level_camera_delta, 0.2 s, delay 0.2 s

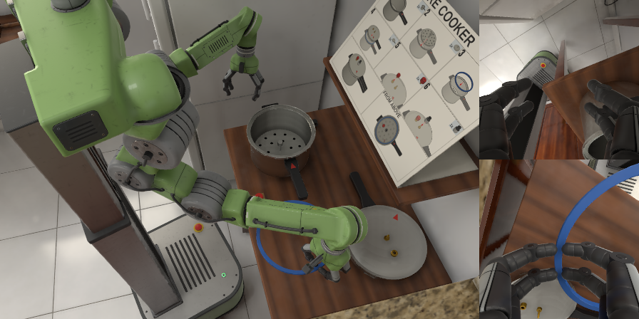R 166 1003 360, -4 100 4, -66 -6 75, 4, tips 19 -9 130, 18 11 130, -18 10 131, -18 -10 130. L -39 989 975, -10 98 -19, 96 5 -27, 75, tips 18 46 147, 18 -45 147, -18 -45 147, -18 46 147. Base. Camera 1911, -4 82 57, 100 5 0

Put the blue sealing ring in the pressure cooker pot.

R523455594502492502496t500511492i500481488m500479486r500520486 L500500500500500500501t500500500i500499500m500499500r500500500 B500500500
